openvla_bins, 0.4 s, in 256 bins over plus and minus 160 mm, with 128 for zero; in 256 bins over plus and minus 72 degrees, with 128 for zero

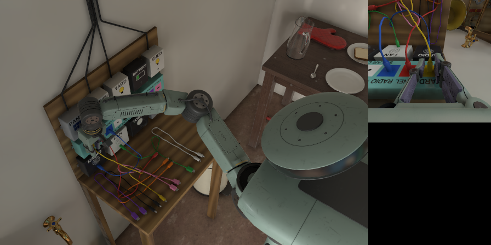R -335 95 1290, -17 53 83, -60 61 -51, 22. Base. Camera 1250, 0 -64 -77

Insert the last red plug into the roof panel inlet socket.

176 103 121 126 152 154 48 128 128 128
